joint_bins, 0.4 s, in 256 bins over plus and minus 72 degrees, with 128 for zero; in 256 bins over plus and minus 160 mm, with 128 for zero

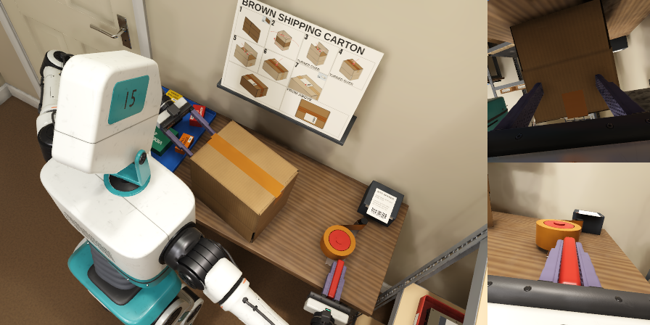R joints -2 78 -66 76 67 67 -170, 414 -510 35, 96 26 -5, 26 -97 -1, 22. L joints 82 57 -115 95 -1 51 55, 424 92 155, -5 -97 -24, 99 -8 10, 100. Torso joints 386. Base. Camera -166 -428 1293, 46 27 -84, 62 -78 9

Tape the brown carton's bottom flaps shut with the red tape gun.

128 127 128 127 128 128 127 0 129 126 124 127 132 127 132 200 128 128 128 128
